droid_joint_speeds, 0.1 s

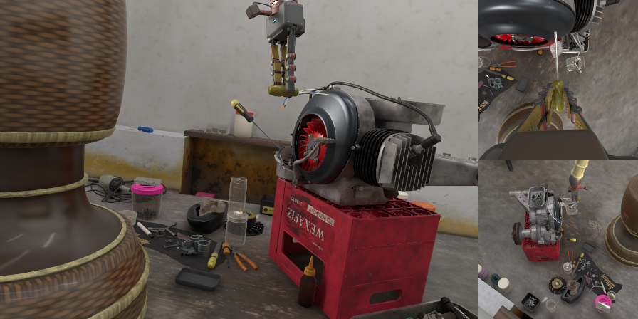R joints 31 46 3 115 -50 21 43, 442 -336 566, -11 -26 -96, -42 -87 28, 20. Torso joints 19. Camera -237 -807 538, 74 65 -18, 67 -74 10

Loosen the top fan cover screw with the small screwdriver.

[0.08, -0.02, -0.23, 0.06, 1.86, -0.09, -1.85, 1.00, 0.000]
